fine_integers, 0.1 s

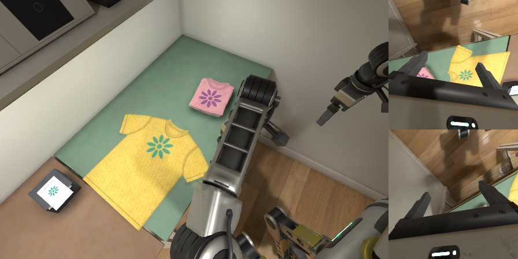R 350 -250 1077, 0 0 -100, 0 100 0, 110. L 425 78 1094, 0 0 -100, 0 100 0, 110. Base. Camera 272 310 1595, 44 -26 -86, -53 -85 -2
34968,-25041,107653,-5,31406,32,11000,42498,7810,109361,-16,-31406,-31,11000,0,0,0

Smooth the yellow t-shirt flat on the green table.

34989,-24951,107618,-7,31413,5,11000,42514,7872,109379,-8,-31416,-1,11000,1236,40,233
